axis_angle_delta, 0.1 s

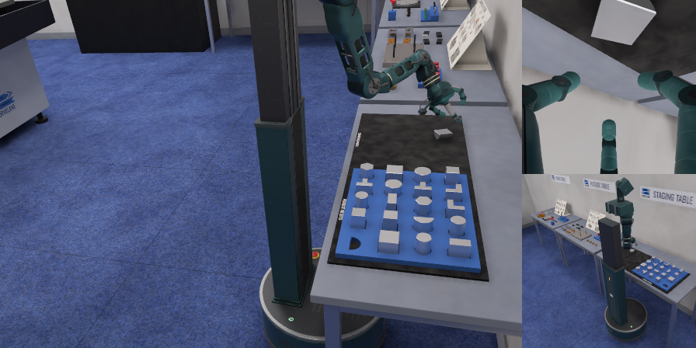R 444 322 929, 50 37 -78, -31 92 24, 73, tips 0 -45 153, 39 22 152, -39 22 152. Base. Camera 363 -1426 1708, -32 79 -51, 94 32 -10

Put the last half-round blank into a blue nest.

position: -2.9 -0.4 -1.7; rotation: -0.72 0.17 0.67 24.4; gripper: 7.3; thumb: 0.0 0.0 0.0; index: 0.0 0.0 0.0; middle: 0.0 0.0 0.0
base: 0.0 0.0 0.0
